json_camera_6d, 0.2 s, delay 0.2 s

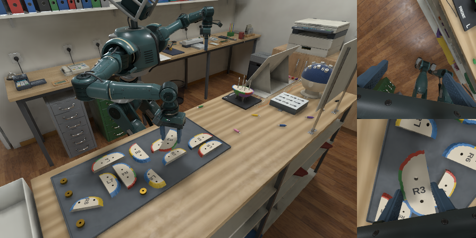R -30 79 828, 2 83 55, -96 -15 25, 56. L 187 -492 1372, 2 83 56, -13 55 -82, 110. Base. Camera 642, -2 -83 -56
{"right": {"position": [-0.030, 0.079, 0.828], "rotation": [-0.291, 0.532, -0.795, -0.957, -0.146, 0.252], "gripper": 0.056}, "left": {"position": [0.187, -0.492, 1.372], "rotation": [0.992, 0.055, -0.116, -0.127, 0.554, -0.822], "gripper": 0.110}, "base": [0.000, 0.000, 0.000]}

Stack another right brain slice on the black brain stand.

{"right": {"position": [0.040, 0.005, 0.892], "rotation": [-0.081, 0.556, -0.827, -0.997, -0.030, 0.078], "gripper": 0.046}, "left": {"position": [0.187, -0.492, 1.372], "rotation": [0.992, 0.055, -0.116, -0.127, 0.554, -0.823], "gripper": 0.110}, "base": [0.000, 0.000, 0.000]}
